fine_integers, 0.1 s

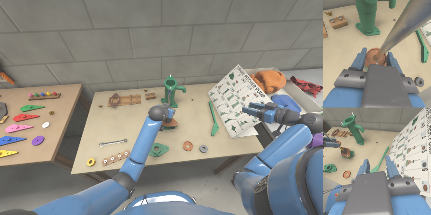R 472 -495 270, 78 36 -50, 42 -91 0, 48. L 590 -107 156, 61 -35 -71, -50 -86 0, 60. Base. Camera 106 -9 786, 63 -7 -78, -11 -99 0
47238,-49459,27042,-24918,-5569,-14347,4789,59003,-10716,15577,26395,-7134,10889,6002,0,0,0

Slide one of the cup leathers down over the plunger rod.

47227,-49455,27044,-24916,-5569,-14352,4789,59020,-10727,13844,26392,-7137,10893,5476,-23,-15,-2
